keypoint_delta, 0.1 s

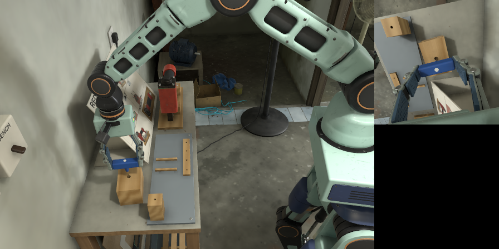R -211 646 619, 0 100 0, -99 0 -10, 75. Base. Camera 783, -3 64 77, 100 4 0

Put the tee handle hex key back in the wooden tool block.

R500502500490500499510500501 B500500500
